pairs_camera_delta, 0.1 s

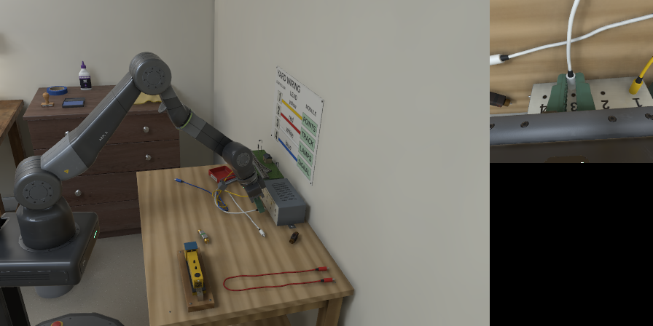R 53 154 1400, 34 79 52, -27 -45 85, 11. Base. Camera 815, 4 -89 -46

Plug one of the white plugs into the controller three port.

position x=+1 y=-1 z=+0 rotation rx=+0.1 ry=+0.1 rz=-0.2 grip=-10 | base forward=+0 left=+0 turn_left=+0.0
